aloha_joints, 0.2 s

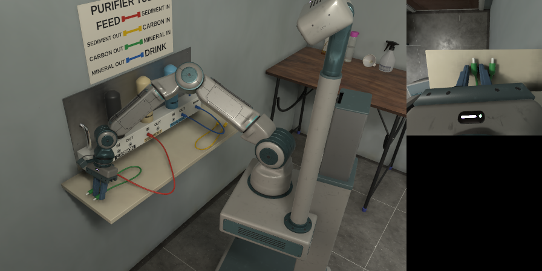R joints 6 57 48 87 -35 43 -33, 606 299 15, 5 31 -95, 99 -17 0, 23. Torso joints 430. Base. Camera -137 1039 928, 34 -76 -55, -91 -42 1
[0.106, 0.986, 0.838, 1.512, -0.609, 0.743, -0.581, 0.21, 0.430, 0.000, 0.000, 0.000]

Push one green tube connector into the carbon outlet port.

[0.104, 0.988, 0.836, 1.512, -0.610, 0.742, -0.581, 0.00, 0.429, 0.000, 0.000, 0.000]
